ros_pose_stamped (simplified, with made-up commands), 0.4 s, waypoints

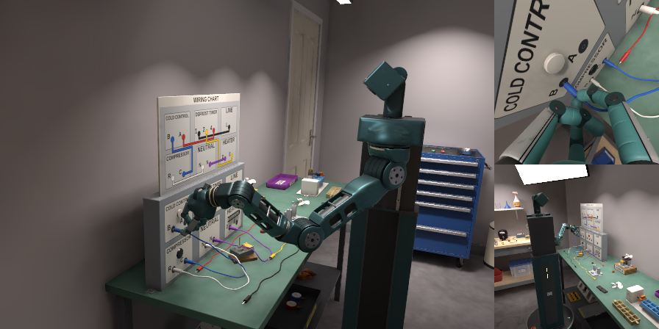R 447 -544 1043, 0 -60 -80, -1 80 -60, 15, tips 0 29 106, 8 5 148, -8 5 148. Base. Camera 1392 102 1504, -89 -41 -21, -42 91 3
pose: {position: {x: 0.4469, y: -0.5441, z: 1.0427}, orientation: {x: -0.004, y: 0.949, z: -0.315, w: 0.001}}
gripper: {position: 0.0154}
thumb: {thumb_x: 0.0000, thumb_y: 0.0294, thumb_z: 0.1059}
index: {index_x: 0.0082, index_y: 0.0047, index_z: 0.1479}
middle: {middle_x: -0.0079, middle_y: 0.0046, middle_z: 0.1480}
base: {forward: 0.0000, left: 0.0000, turn_left: 0.000}

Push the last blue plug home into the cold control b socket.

pose: {position: {x: 0.4457, y: -0.5550, z: 1.0403}, orientation: {x: -0.004, y: 0.949, z: -0.316, w: 0.001}}
gripper: {position: 0.0212}
thumb: {thumb_x: 0.0000, thumb_y: 0.0293, thumb_z: 0.1060}
index: {index_x: -0.0119, index_y: -0.0063, index_z: 0.1311}
middle: {middle_x: 0.0120, middle_y: -0.0074, middle_z: 0.1312}
base: {forward: 0.0000, left: 0.0000, turn_left: 0.001}
